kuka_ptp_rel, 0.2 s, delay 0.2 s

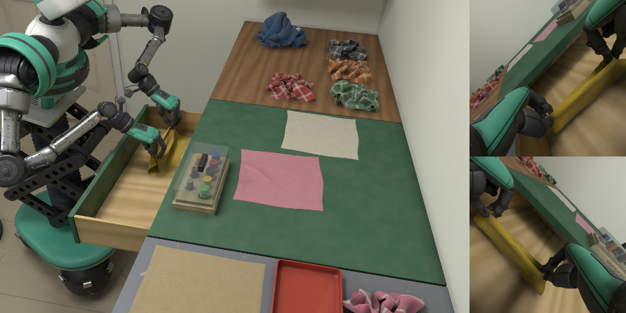R joints 16 44 -27 139 14 -77 37, 442 -139 778, 14 1 -99, 97 22 13, 0, tips 11 46 124, 25 48 125, 5 62 125, -10 43 56, -22 42 51. L joints 96 44 -108 133 24 -76 91, 446 51 777, 14 1 -99, -97 20 -14, 0, tips 15 -42 122, 23 -53 126, 4 -50 123, -10 -43 56, -22 -42 51. Torso joints 168. Base. Camera 877 -1214 1643, -11 79 -60, 98 18 5

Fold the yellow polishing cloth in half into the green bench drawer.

R: PTP_REL {A1 -0.39, A2 -0.08, A3 -0.56, A4 -0.16, A5 -0.15, A6 -0.58, A7 0.06}
L: PTP_REL {A1 -0.61, A2 -0.31, A3 -0.17, A4 -0.23, A5 0.59, A6 -0.02, A7 -0.10}
